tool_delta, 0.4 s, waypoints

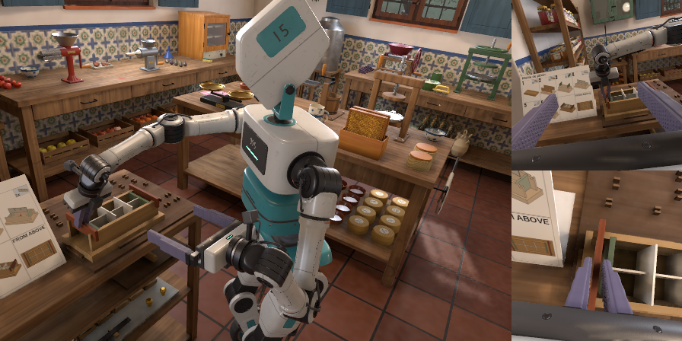R -481 733 952, -35 90 25, 55 -2 84, 17. L -128 504 680, -82 9 57, 57 2 82, 128. Base. Camera 853, 5 46 89, 99 -10 0

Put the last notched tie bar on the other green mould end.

R504500492500500500502 L500500500500500500500 B500500500
